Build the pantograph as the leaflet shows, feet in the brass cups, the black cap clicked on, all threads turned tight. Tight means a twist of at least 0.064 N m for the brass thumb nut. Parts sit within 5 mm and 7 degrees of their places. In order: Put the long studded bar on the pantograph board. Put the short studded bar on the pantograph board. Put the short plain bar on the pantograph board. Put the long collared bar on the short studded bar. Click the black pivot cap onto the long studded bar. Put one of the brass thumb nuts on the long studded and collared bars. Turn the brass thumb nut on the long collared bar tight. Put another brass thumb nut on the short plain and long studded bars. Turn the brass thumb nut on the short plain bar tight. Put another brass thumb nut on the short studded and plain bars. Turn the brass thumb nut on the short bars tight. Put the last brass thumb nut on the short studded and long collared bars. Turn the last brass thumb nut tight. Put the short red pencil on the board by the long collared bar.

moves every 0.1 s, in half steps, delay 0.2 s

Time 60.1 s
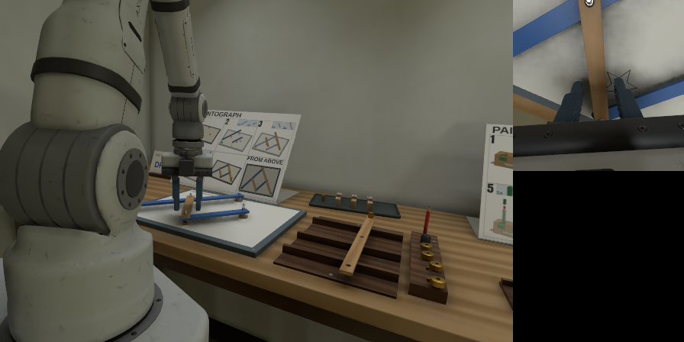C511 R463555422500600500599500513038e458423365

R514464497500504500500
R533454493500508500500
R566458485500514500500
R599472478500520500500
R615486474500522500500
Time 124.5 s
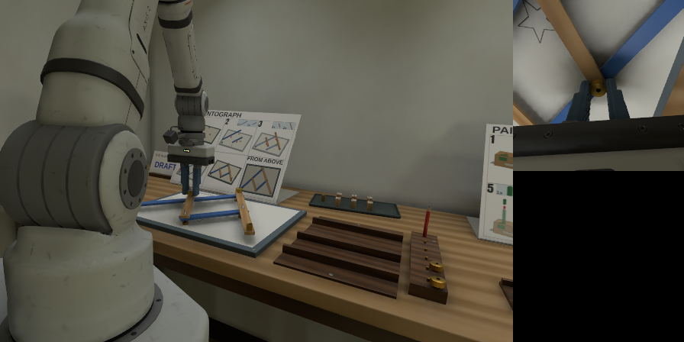C511 R460552444500600500405500530019e457429378

R500500500500618500500
R500500500500618500500
R500500500500618500500
R500498500500618500500
R500498500501618498500
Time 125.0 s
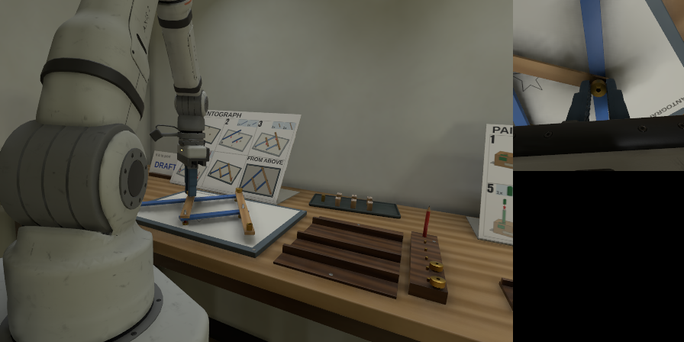C511 R460552444500600500475500597019e457429378

R500500500501618498500
R500500500500618500500
R500500500500620500500
R500498500500620500500
R502498501500618500500
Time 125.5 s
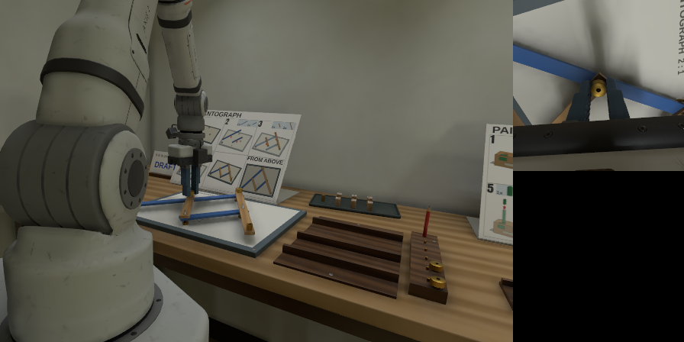C511 R460552444500600500583500556019e457429378

R502500501500618500500
R502500501501618498500
R502498501501618498500
R502498501501618498500
R502498501500620500500
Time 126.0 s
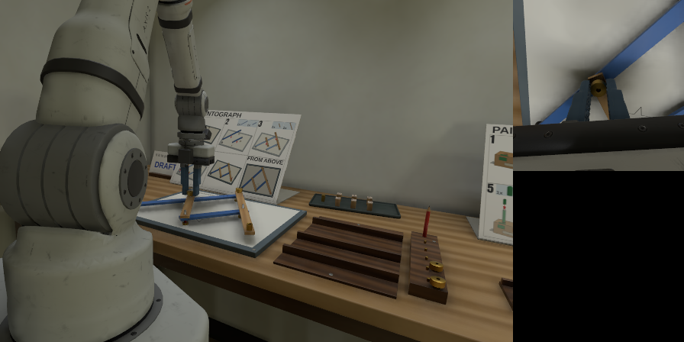C511 R460552444500600500592500460019e457429378

R502500501502620501500
R502500501501618498500
R500498500501618498500
R500498500501618498500
R500498500501618498500
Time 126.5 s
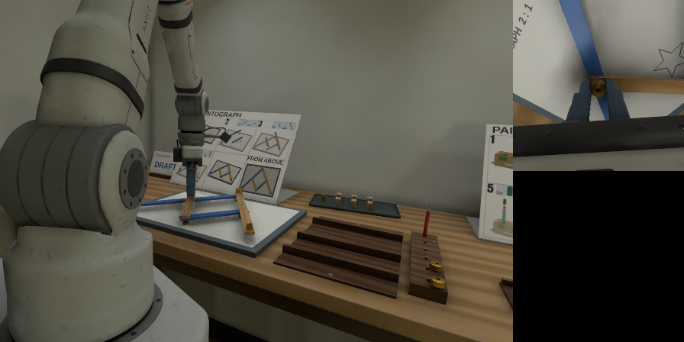C511 R460552444500600500493500400019e457429378

R500500500500618500500
R500500500500620500500
R501498498501620498500
R500498500501592498500
R500498500500544500500
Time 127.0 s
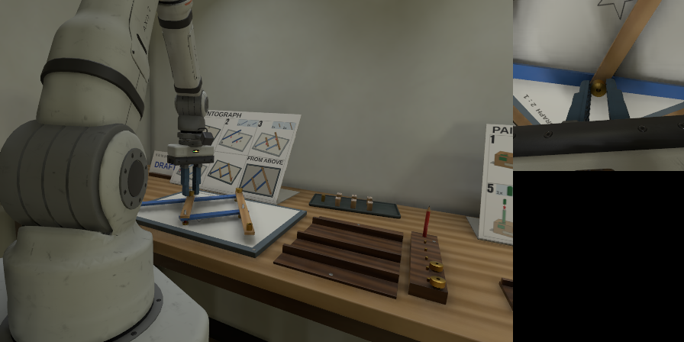C511 R460552444500600500407500463019e457429378

hold
hold
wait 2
R500500500500500500510
R500500500500500500508
hold
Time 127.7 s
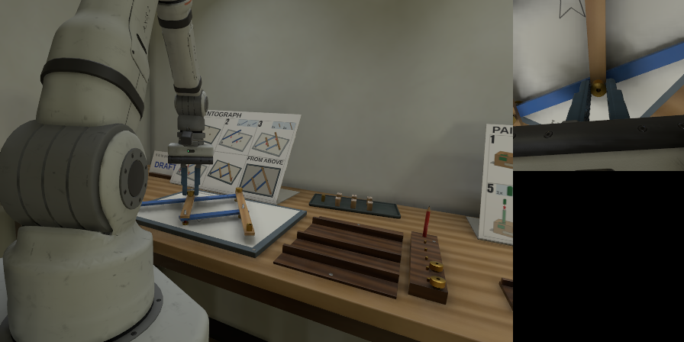C511 R460552444500600500402500482019e457429378

R501498498
R501498498500474500500
R500500500500426500500
R500500500500392500500
R500500500500382500500
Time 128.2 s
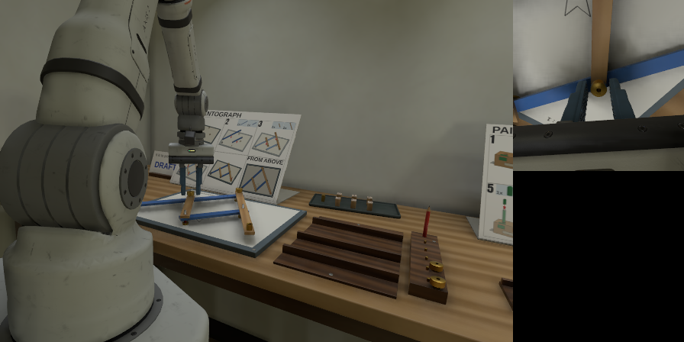C511 R460552444500600500414500448027e457429378

R500500500499382502500
R500500500499382502500
R500500500500382500500
R500500500500382500500
R500500500500382500500
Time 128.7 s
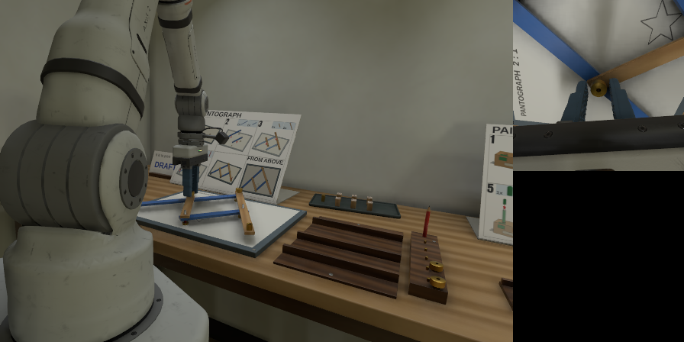C511 R460552444500600500509500400027e457429378

R502500501500382500500
R500498500498380499500
R500498500498380499500
R500500500499382502500
R500500500499382502500
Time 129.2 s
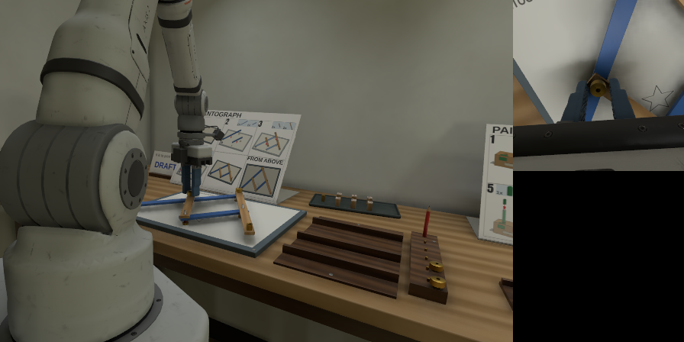C511 R460552444501600500589499455027e457429378

R500500500500382500500
R498500499500382500500
R498500499500382500500
R500500500500382500500
R500500500500382500500
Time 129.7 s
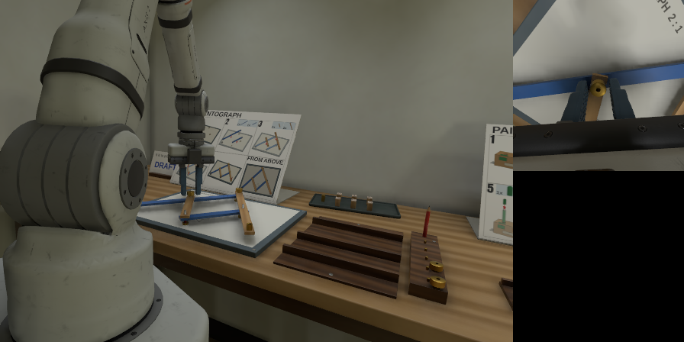C511 R460552444500600500573500569027e457429378

R500498500500382500500
R500498500500380500500
R500500500500380500500
R500500500500382500500
R500500500500382500500
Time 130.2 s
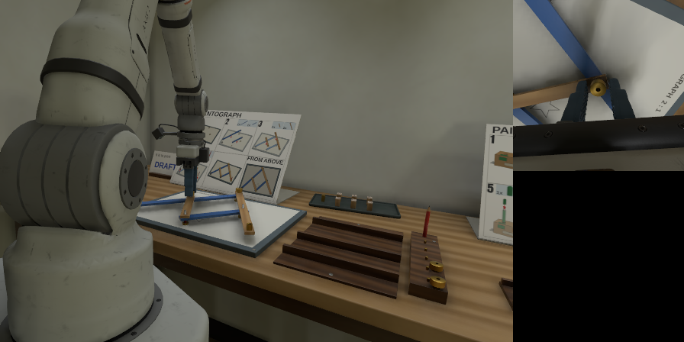C511 R460552444500600500469500595027e457429378

R501500498500382500500
R501500498500382500500
R500500500500408500500
R500500500500456500500
hold
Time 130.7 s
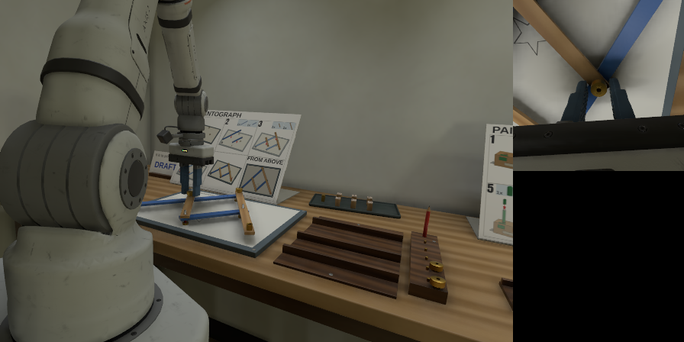C511 R460552444500600500404500529027e457429378

hold
R500498500500500500487
hold
hold
hold
R500500500500508500500
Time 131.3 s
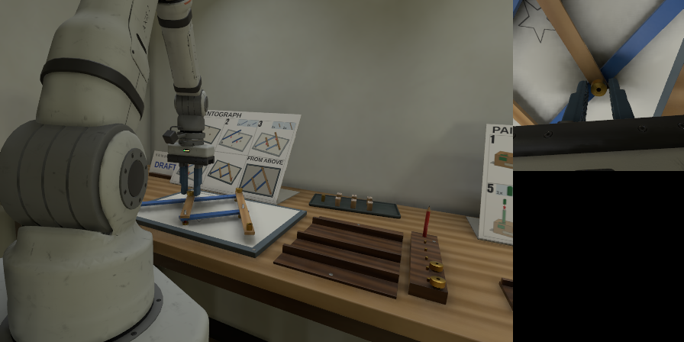C511 R460552444500600500404500528019e457429378

R500500500500550500500
R500500500500594500492
R500500500500614500500
R500500500500618500500
R500500500500618500500
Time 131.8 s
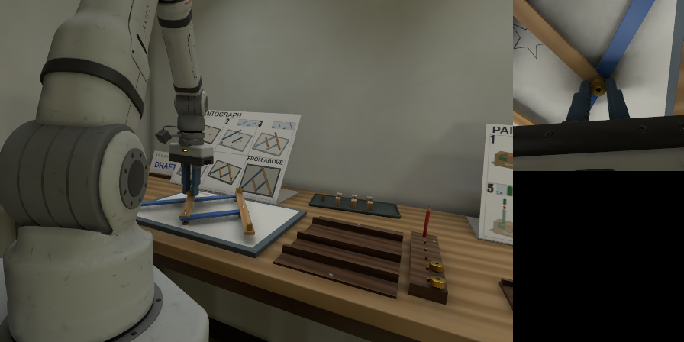C511 R460552444500600500435500576019e457429378

R499500502500618500500
R499500502500618500500
R500500500501618498500
R500500500501620498500
R500500500500620500500
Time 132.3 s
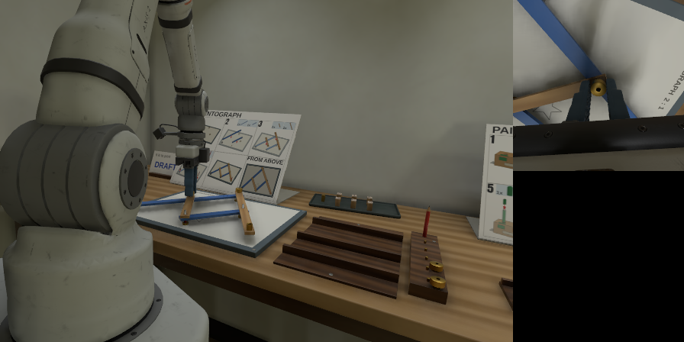C511 R460552444500600500530500596019e457429378

R500500500500618500500
R500500500500618500500
R502500501500618500500
R502500501501618498500
R502500501501618498500
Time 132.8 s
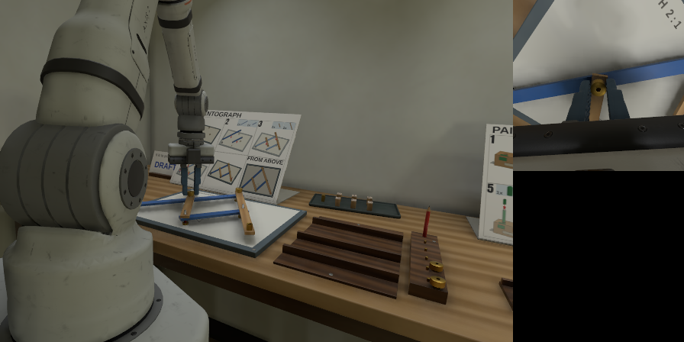C511 R460552444500600500599500515019e457429378

R502500501501618498500
R502500501500618500500
R502500501501618498500
R502500501501618498500
R503500499501618498500
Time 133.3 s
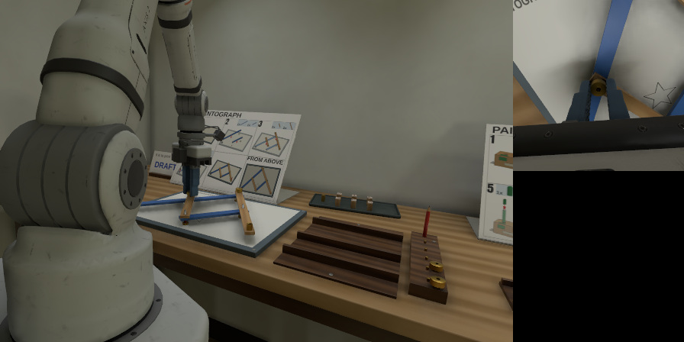C511 R460552444500600500557500418019e457429378

R503500499501620498500
R500500500501620498500
R500500500500618500500
R500500500500618500500
R500498500501618498500
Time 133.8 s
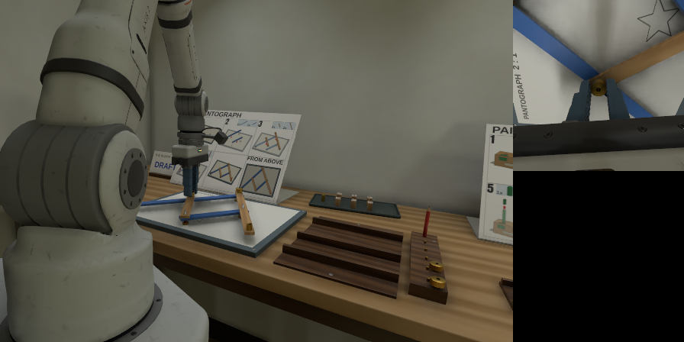C511 R460552444500600500450500413019e457429378

R500498500501610498500
R500500500500568500500
R500500500500524500500
hold
hold
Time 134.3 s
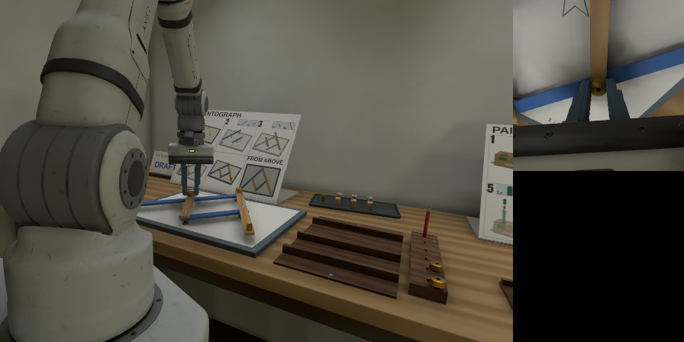C511 R460552444500600500402500481019e457429378

R500498500500500500510
R500498500500500500508
hold
R501500498
R501500498500492500500
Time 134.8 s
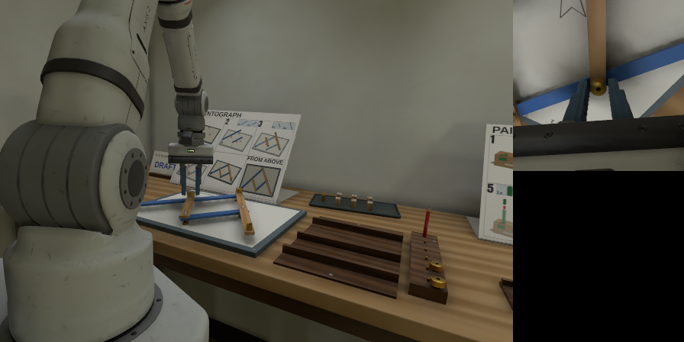C511 R460552444500600500402500481027e457429378

R500500500500452500500
R500500500500410500500
R500500500500390500500
R500500500500386500500
R500500500499386502500
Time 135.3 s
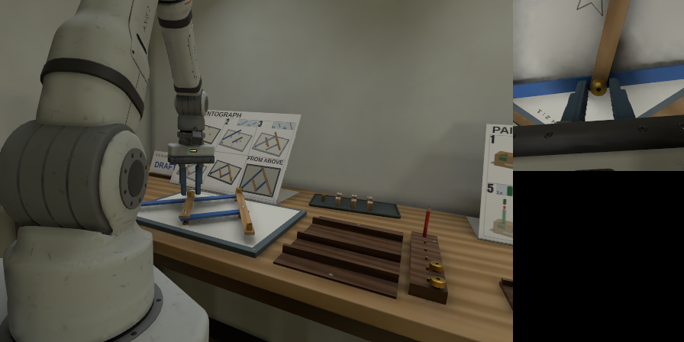C511 R460552444500600500427500432027e457429378

R500500500499386502500
R500500500500386500500
R500500500500386500500
R500500500500386500500
R502500501499394502500
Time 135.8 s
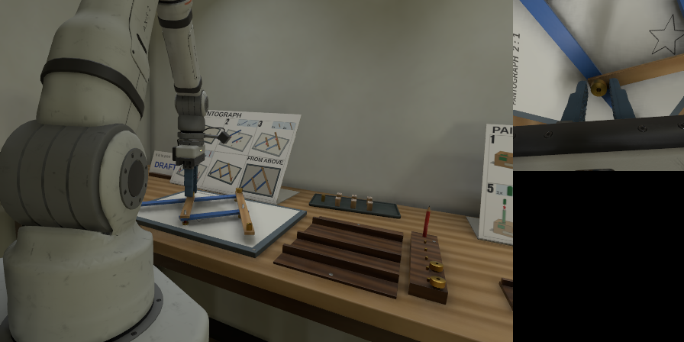C511 R460552444500600500515500401027e457429378

R500498500500432500500
R500498500500476500500
hold
hold
R500500500500500500487
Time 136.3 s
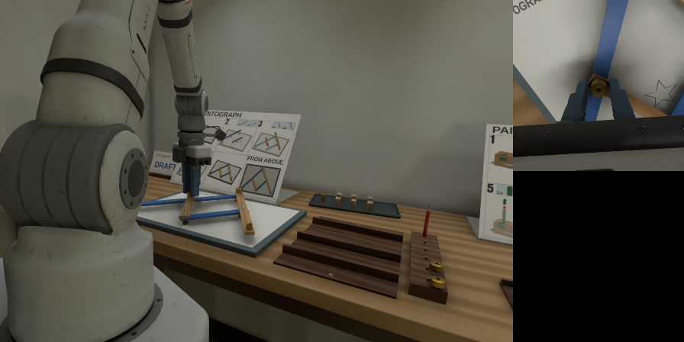C511 R460552444500600500570500429027e457429378

hold
hold
hold
hold
R500500500500500500492
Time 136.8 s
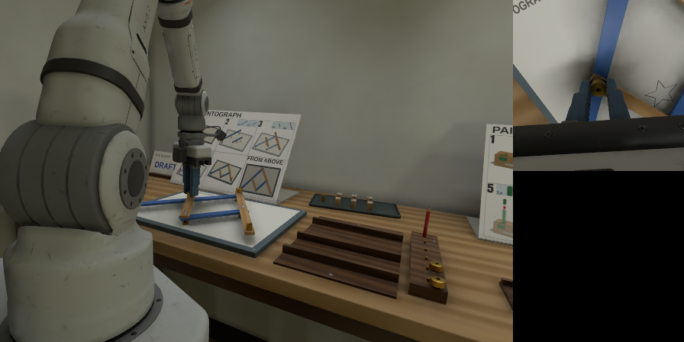C511 R460552444500600500570500429019e457429378

R500500500500508500492
R500500500500542500500
R500500500500580500500
R500500500500598500500
R500500500500600500500
R500500500500600500500
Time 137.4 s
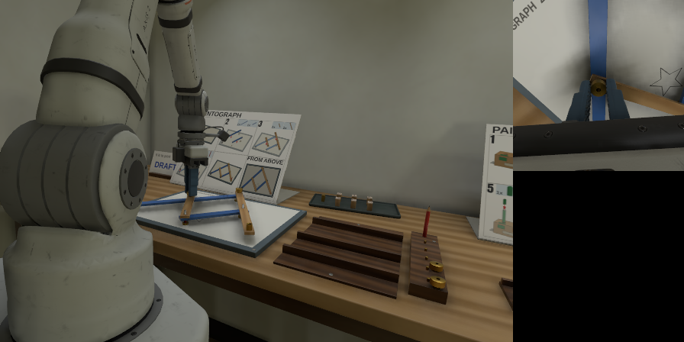C511 R460552444500600500536500407019e457429378

R500500500500600500500
R500500500501600498500
R500500500501594498500
R500500500500558500500
R500500500500522500500
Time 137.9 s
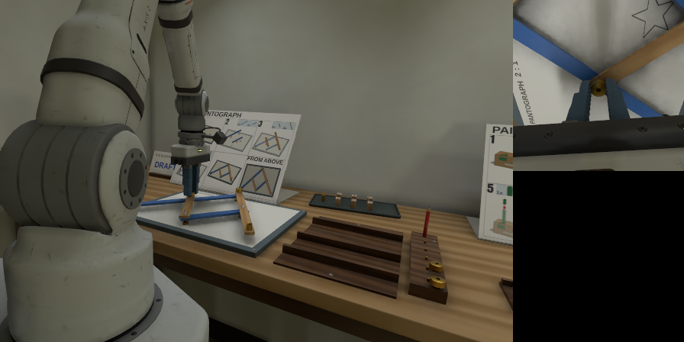C511 R460552444500600500446500416019e457429378

hold
hold
R500500500500500500517
hold
hold
hold
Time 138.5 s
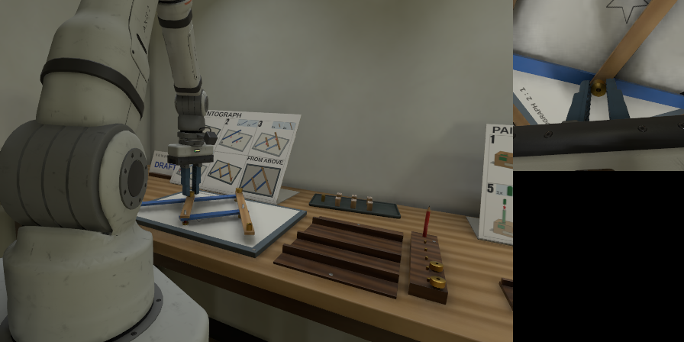C511 R460552444500600500432500426021e457429378

hold
hold
R500498500
R500488500
R503478499
R514466491500496500500
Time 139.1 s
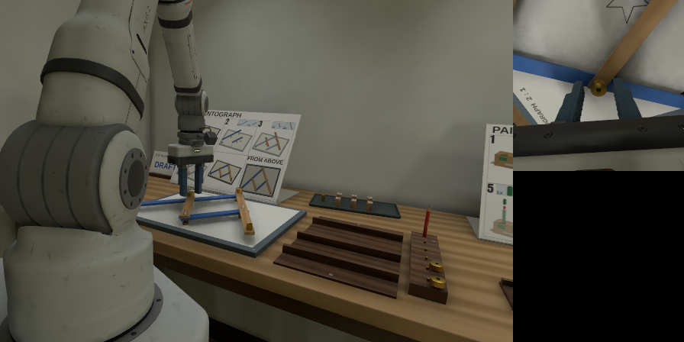C511 R460551444500600500432500426036e457428377

R530462479500492500500
R559472459500486500500
R585486441500482500500
R601494434500480500500
R602498431500480500500
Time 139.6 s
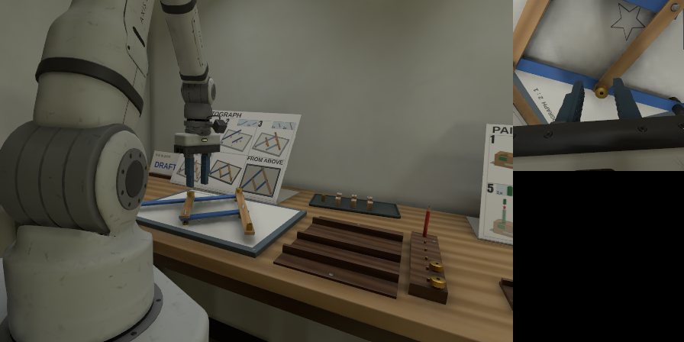C511 R472544436500600500440500420036e461424367

R602500431500480500500
R602500431498480499500
R602500431498480499500
R602500431499480497500
R602500431501478498500
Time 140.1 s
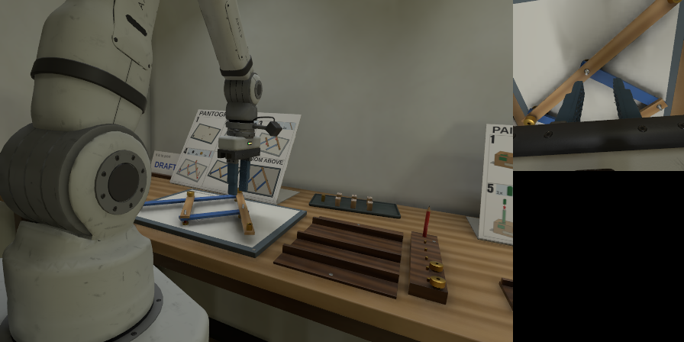C511 R498544419499600500454500411036e469422357

R604500433500478500500
R604500431498480499500
R604500431499480497500
R602500431499480497500
R604500431498480499500
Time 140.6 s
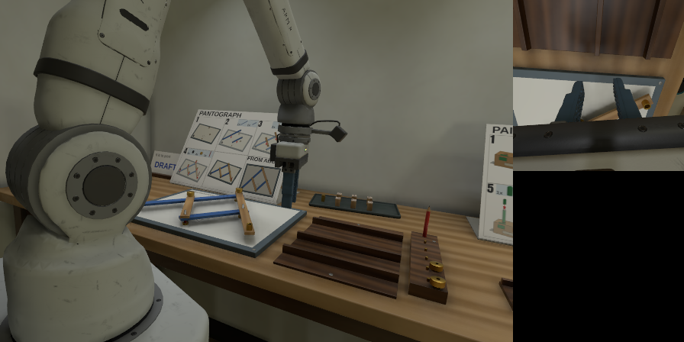C511 R526544400499600501472500404036e478422352

R604500431498480499500
R604500431499480497500
R604500431499480497500
R604502431498480499500
R601510434498480499500
